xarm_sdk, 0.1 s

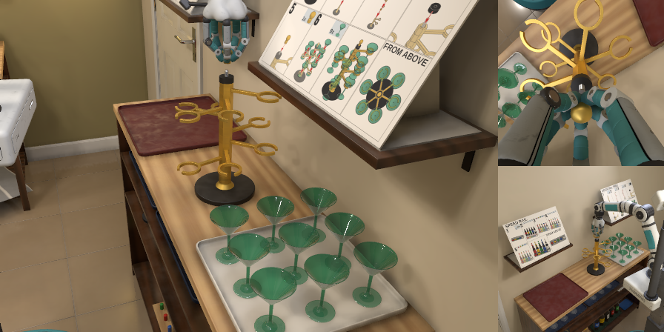R 637 91 1248, 4 1 -100, 98 17 5, 11, tips 0 -12 146, 12 -4 146, 8 11 146, -9 12 146, -13 -4 146. Base. Camera 417 -1045 1587, 21 85 -49, 97 -23 4
arm.set_servo_cartesian([637.0, 90.5, 1247.9, 177.4, -0.3, 100.0])
arm.set_gripper_position(61)
arm.move_thumb(0.0, -12.4, 146.2)
arm.move_index(12.0, -3.9, 145.7)
arm.move_middle(7.9, 11.2, 146.4)
arm.move_ring(-8.7, 11.9, 146.1)
arm.move_little(-12.9, -4.1, 146.0)
base.move(0.0, 0.0, 0.0)

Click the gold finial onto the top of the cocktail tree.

arm.set_servo_cartesian([637.1, 91.7, 1244.8, 177.4, -0.2, 100.0])
arm.set_gripper_position(0)
arm.move_thumb(0.0, -0.9, 139.5)
arm.move_index(0.0, 0.1, 138.6)
arm.move_middle(-3.8, -2.9, 135.4)
arm.move_ring(1.4, -2.9, 135.2)
arm.move_little(1.8, 0.7, 137.1)
base.move(0.2, 0.0, 0.0)
